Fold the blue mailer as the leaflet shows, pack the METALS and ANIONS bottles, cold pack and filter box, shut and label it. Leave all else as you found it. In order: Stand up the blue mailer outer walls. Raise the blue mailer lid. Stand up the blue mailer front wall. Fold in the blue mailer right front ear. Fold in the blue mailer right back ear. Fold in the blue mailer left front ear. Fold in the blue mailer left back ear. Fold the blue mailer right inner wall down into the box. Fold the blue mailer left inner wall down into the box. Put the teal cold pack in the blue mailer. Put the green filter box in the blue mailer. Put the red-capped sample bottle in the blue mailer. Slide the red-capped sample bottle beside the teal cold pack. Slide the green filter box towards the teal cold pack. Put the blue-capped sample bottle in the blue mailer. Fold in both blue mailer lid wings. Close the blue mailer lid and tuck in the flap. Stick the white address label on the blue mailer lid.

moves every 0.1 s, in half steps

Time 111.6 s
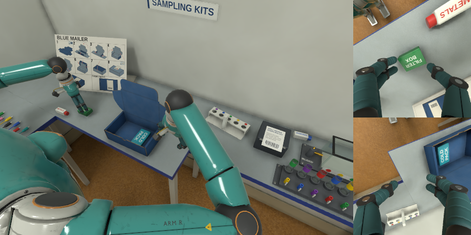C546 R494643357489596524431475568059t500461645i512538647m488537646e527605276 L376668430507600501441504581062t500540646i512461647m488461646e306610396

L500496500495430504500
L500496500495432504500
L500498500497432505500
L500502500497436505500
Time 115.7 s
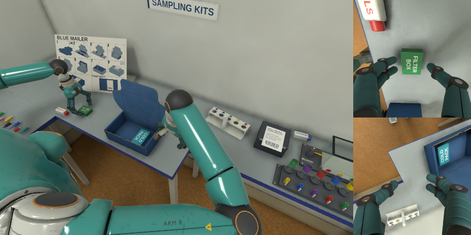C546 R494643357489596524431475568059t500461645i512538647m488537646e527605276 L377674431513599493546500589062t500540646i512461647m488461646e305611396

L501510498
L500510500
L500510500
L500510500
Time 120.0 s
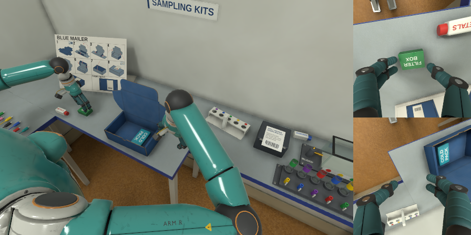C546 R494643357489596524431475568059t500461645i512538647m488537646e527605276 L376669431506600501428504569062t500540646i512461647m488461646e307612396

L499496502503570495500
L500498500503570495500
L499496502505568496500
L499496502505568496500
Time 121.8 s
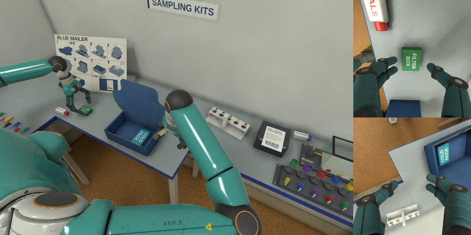C546 R494643357489596524431475568059t500461645i512538647m488537646e527605276 L377670431513599493546500589062t500540646i512461647m488461646e305609396

L501510498
L501510498
L500510500
L500510500
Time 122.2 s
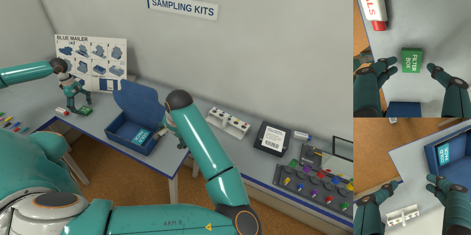C546 R494643357489596524431475568059t500461645i512538647m488537646e527605276 L377672431513599493546500589062t500540646i512461647m488461646e306611396

L500510500
L500510500
L498510499
L498510499
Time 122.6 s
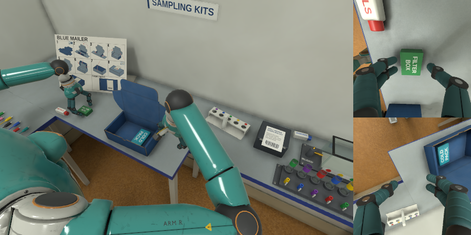C546 R494643357489596524431475568059t500461645i512538647m488537646e527605276 L377674431513599493546500589062t500540646i512461647m488461646e306612396

L500512500
L500512500
L501510498
L501510498
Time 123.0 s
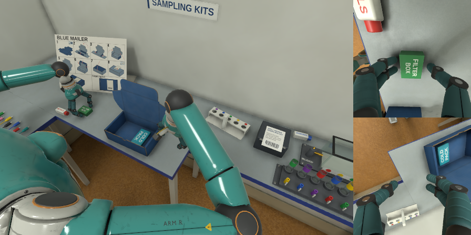C546 R494643357489596524431475568059t500461645i512538647m488537646e527605276 L377676431513599493546500589062t500540646i512461646m488461646e306612395

L500500500
hold
hold
hold
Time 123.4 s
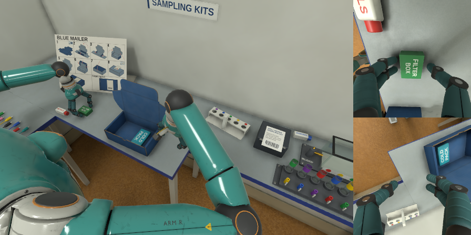C546 R494643357489596524431475568059t500461645i512538647m488537646e527605276 L377676431513599493546500589062t500540646i512461647m488461646e306612396

hold
hold
L500490500
L500480500500498500500
L500474500500488500500
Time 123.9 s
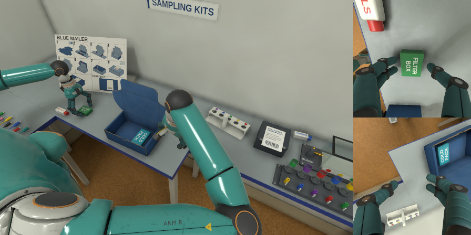C546 R494643357489596524431475568059t500461645i512538647m488537646e527605276 L377675431513599493546500589062t500540646i512461647m488461646e306611396

L500472500499474502500
L500480500498456504500
L501490498498440504500
L499494497495432504500
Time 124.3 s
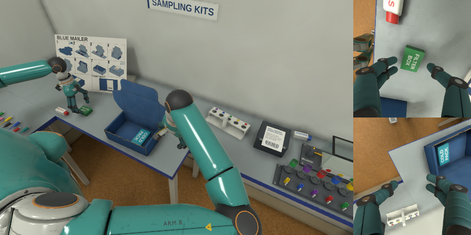C546 R494643357489596524431475568059t500461645i512538647m488537646e527605276 L377670431512599496515502599062t500540646i512461647m488461646e305610396

L498496499495430504500
L500498500497430505500
L501496498497430505500
L501496498497430505500
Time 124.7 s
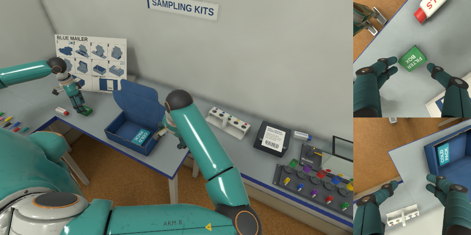C546 R494643357489596524431475568059t500461645i512538647m488537646e527605276 L376669430510600499469504595062t500540646i512461647m488461646e305611396

L500496500497430505500
L500496500495428504500
L500496500495428504500
L500498500497430505500
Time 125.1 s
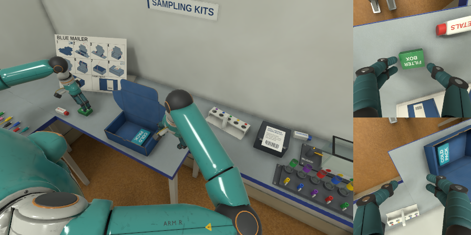C546 R494643357489596524431475568059t500461645i512538647m488537646e527605276 L376668430505600501420503560062t500540646i512461647m488461646e307613396

L500498500497432505500
L500500500497436505500
L500504500498442504500
L500510500499462502500
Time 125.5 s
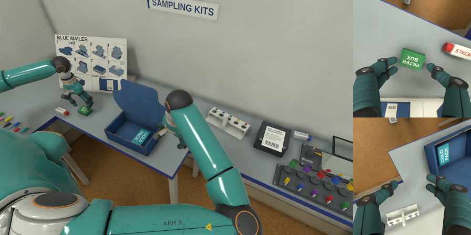C546 R494643357489596524431475568059t500461645i512538647m488537646e527605276 L376668430501600501401500516062t500540646i512461647m488461646e309615396

L500514500499480502500
hold
hold
hold
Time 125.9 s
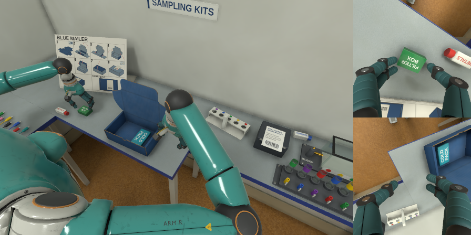C546 R494643357489596524431475568059t500461645i512538647m488537646e527605276 L376670430500600500400500507062t500540646i512461647m488461646e310616396

L500498500496488498500
L499498502492474498500
L499496502488458498500
L501492503484442496500
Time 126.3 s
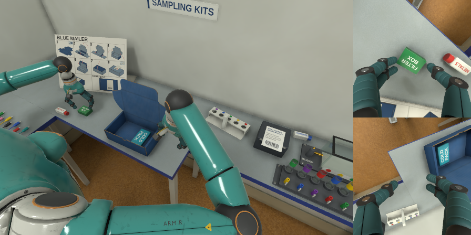C546 R494643357489596524431475568059t500461645i512538647m488537646e527605276 L376669430501600496400501493062t500540646i512461647m488461646e311617396

L501490503481434494500e502502501
L501492503481432494500e498502499
L500492504481434497500
L499492502481434497500
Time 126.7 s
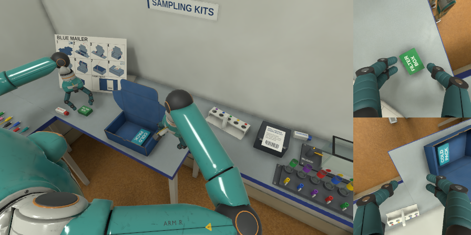C546 R494643357489596524431475568059t500461645i512538647m488537646e527605276 L377667431509598485416500446062t500540646i512461647m488461646e311618396

L499498502482438495500
L499502502485446494500
L500508500490464497500
L500510500496482500500
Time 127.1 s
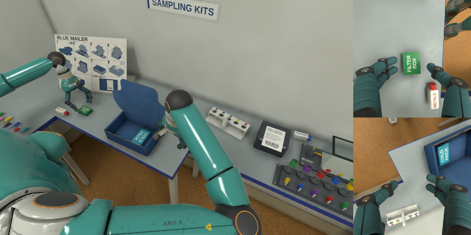C546 R494643357489596524431475568059t500461645i512538647m488537646e527605276 L377667431521595479448493415062t500540646i512461647m488461646e309620394

L500508500
hold
L500500500500500500500
hold
hold
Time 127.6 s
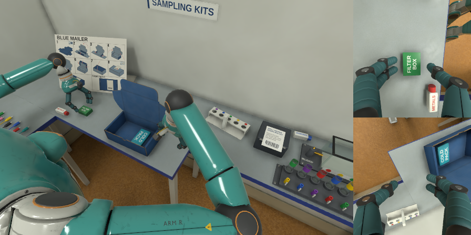C546 R494643357489596524431475568059t500461645i512538647m488537646e527605276 L377668431521595479450492414062t500540646i512461647m488461646e309620394

L500504500
L500508500
L500510500
L499510502
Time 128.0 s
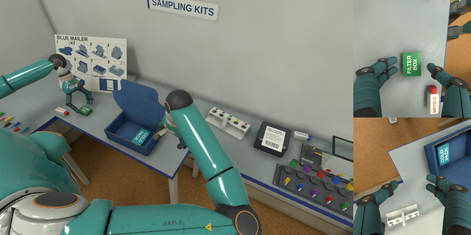C546 R494643357489596524431475568059t500461645i512538647m488537646e527605276 L377669431521595479450492414062t500540646i512461647m488461646e309621394

L500510500
L500510500500498500500
L500510500
L500510500
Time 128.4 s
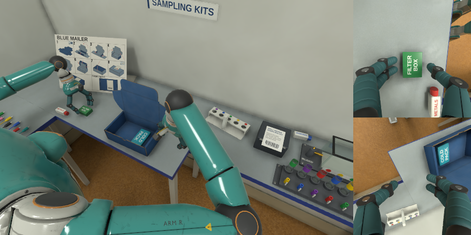C546 R494643357489596524431475568059t500461645i512538647m488537646e527605276 L377672431521595479451492413062t500540646i512461647m488461646e309622393

L500510500
L498510499
L498510499
L500510500
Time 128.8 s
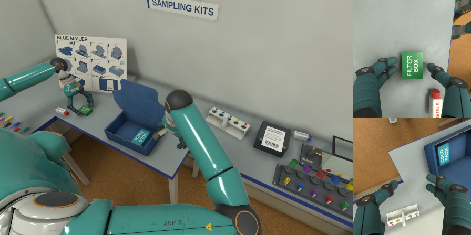C546 R494643357489596524431475568059t500461645i512538647m488537646e527605276 L377674431522595479451492413062t500540646i512461647m488461646e309623393

L499512502500498500500
L499512502
L500500500500500500500
L498498499
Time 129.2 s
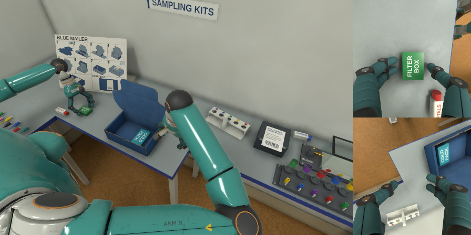C546 R494643356489596524431475568059t500461645i512538647m488537646e527605276 L377675431522595479451492413061t500540646i512461647m488461646e309623393

Lm500499501
hold
L500500500
hold
Lt500496500i500504500m500504500
Lt500495500i500505500m500505500
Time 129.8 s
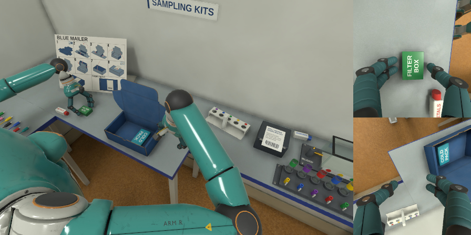C546 R494643357489596524431475568059t500461645i512538647m488537646e527605276 L377675431522595479451492413060t500539646i512462647m488462647e309623393

Lt500495500i500505500m500505500
Lt500495500i500505500m500505500
Lt500495500i500505500m500505500
Lt500495500i500505500m500505500
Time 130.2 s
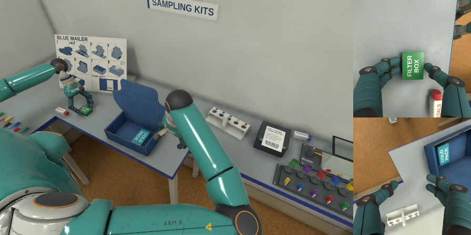C546 R494643357489596524431475568059t500461645i512538647m488537646e527605276 L377675431522595479451492413048t500533646i512468647m488468647e309623393

Lt500495500i500505500m500505500
Lt500495500i500505500m500505500
Lt500499500i500500499m500502500
Lt500496499i500503499m500503499
Lt500492498i500506499m500505499
Lt500489497i500508498m500508498
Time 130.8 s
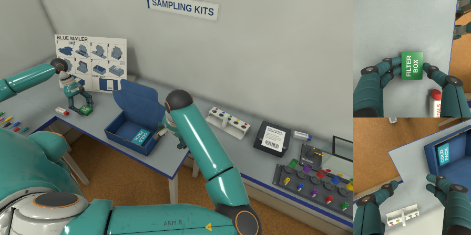C546 R494643357489596524431475568059t500461645i512538647m488537646e527605276 L377675431522595479451492413042t500530646i512471646m488471647e309623393

hold
L500494500t500490497i500509498m500508498
L500486500
L500470500
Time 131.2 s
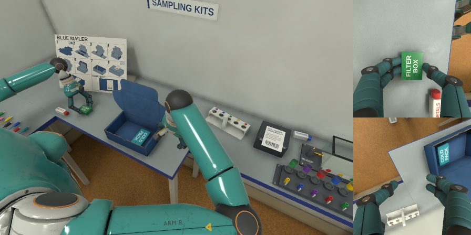C546 R494643357489596524431475568059t500461645i512538647m488537646e527605276 L377674431522595479451492413040t500529645i512471646m488472647e309623393

L501456498
L507442495
L520438488
L546454475
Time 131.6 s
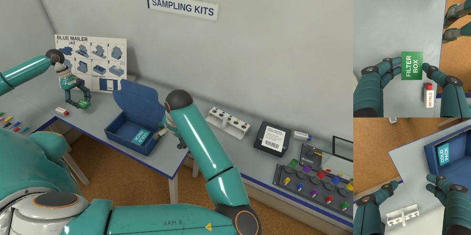C546 R494643357489596524431475568059t500461645i512538647m488537646e527605276 L379662430522595479451492413040t500529645i512471646m488472647e309618395

L570476459
L584488450
L590492449
L590494449
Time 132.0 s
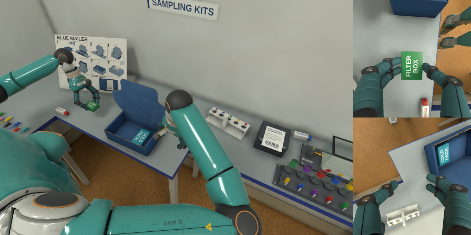C546 R494643357489596524431475568059t500461645i512538647m488537646e527605276 L396658420521596479451492413040t500529645i512471646m488472647e319621398

L591494447
L590492449
L590492449498502499500
L590494449
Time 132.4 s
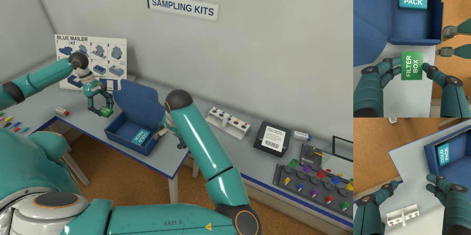C546 R494643357489596524431475568059t500461645i512538647m488537646e527605276 L416656408521595479451492413040t500529645i512471646m488472647e335624401

L583494452
L565494460
L544496474
L520498488
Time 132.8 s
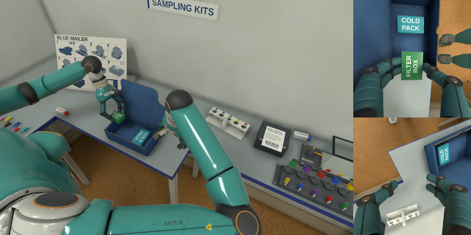C546 R494643357489596524431475568059t500461645i512538647m488537646e527605276 L430655400521595479450492414040t500529645i512471646m488472647e348625401

hold
hold
L500500500
L500502500
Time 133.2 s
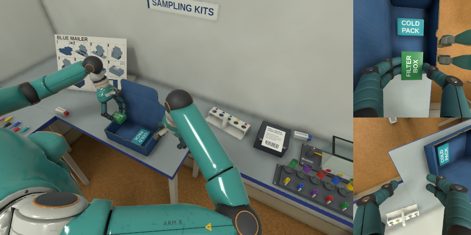C546 R494643357489596524431475568059t500461645i512538647m488537646e527605276 L431655399521595479450492414040t500529645i512471646m488472647e349625401

L503514499
L506526497
L511544492501498498500
L516558491
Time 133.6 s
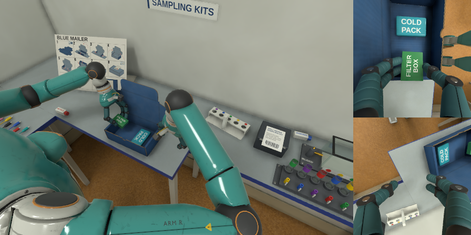C546 R494643357489596524431475568059t500461645i512538647m488537646e527605276 L433663398522595479451492413039t500528645i512474646m488471646e349627399

L515562490
L514554492t500491498m500510498
L510538494
L505530496
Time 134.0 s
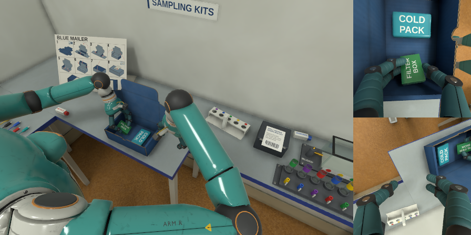C546 R494642356489596524431475568059t500461645i512538647m488537646e527605276 L436671396523595479451493413035t500528645i512481643m488472646e350632396

L501528498
L498526499
hold
L496524500
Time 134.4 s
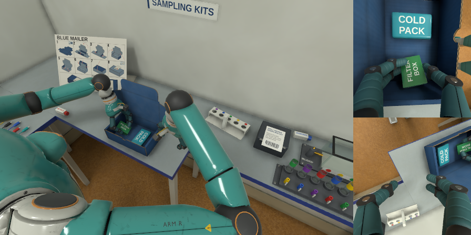C546 R494643356489596524431475568059t500461645i512538647m488537646e527605276 L436672396524595480451494413034t500529645i512482642m488472646e350633396

hold
hold
hold
L501502503500500500500
hold
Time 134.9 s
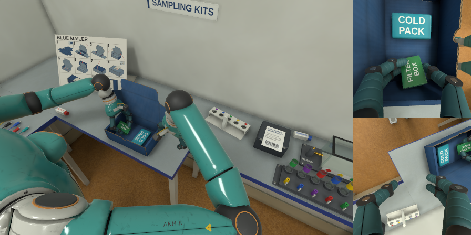C546 R494643356489596524431475568059t500461645i512538647m488537646e527606276 L437672396525595480450495413034t500528645i512483643m488472646e350633396

hold
L499504502
L500500500500500500500
hold
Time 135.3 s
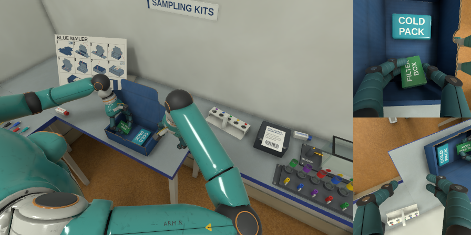C546 R494643357489596524431475568059t500461645i512538647m488537646e527605276 L437672396525595480450495413034t500528645i512482643m488471646e350633396

hold
hold
hold
L500500500500500500500i500499501
hold
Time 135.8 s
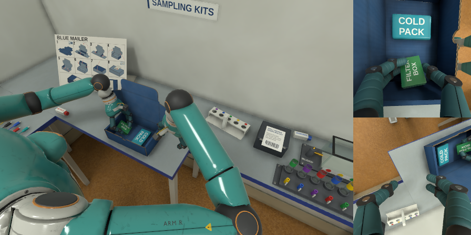C546 R494642357489596524431475568059t500461645i512538647m488537646e527605276 L437672396525595480451495413034t500527645i512482644m488471646e350633396

hold
hold
L499504502499500502500t500494499i500500501m500507499
L495516502497498505500t500499500i500501500m500502500
L493524501498498508500t500501500i500499500m500499500
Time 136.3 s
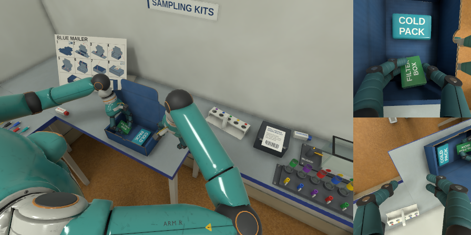C546 R494642356489596524431475568059t500461645i512538647m488537646e527605276 L437672396525595480451494413034t500528645i512483644m488471647e350633396

L493524501t500502500i500497501m500497500
Lt500502500i500495502m500496500
Lt500504500i500490503m500494500
Lt500504500i500484505m500494500
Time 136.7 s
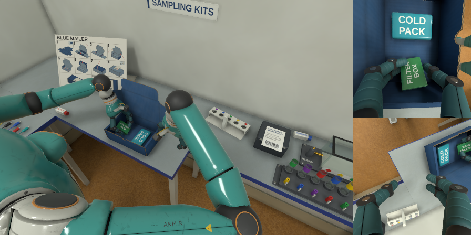C546 R494643356489596524431475568059t500461645i512538647m488537646e527605276 L437673396524595480451494413039t500531645i512482642m488468647e351633395

Li500481505m500494500
Li500487503m500497500
Li500497500
Li500501500
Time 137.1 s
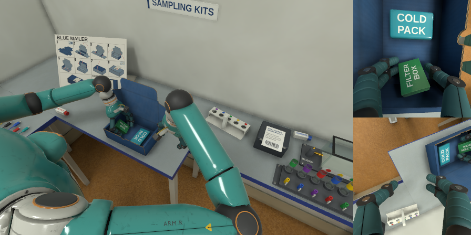C546 R494642357489596524431475568059t500461645i512538647m488537646e527605276 L436675396522595480452493413051t500534645i512466647m488466646e350633395

L500502500i500502500
L500500500m500497501
L500496500
L499486502
L494464506m500501500
